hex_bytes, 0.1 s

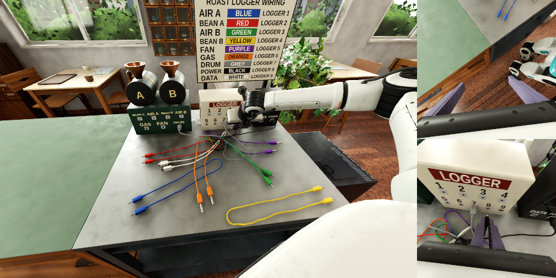R 128 410 579, -7 79 61, 99 0 11, 12. L -468 281 -50, 10 97 24, 93 0 -36, 128. Base. Head -29 40. Camera 1302, 0 64 76, 100 0 0

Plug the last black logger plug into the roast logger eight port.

81D7FD811800800800FFF800800800800800800000800800800800800
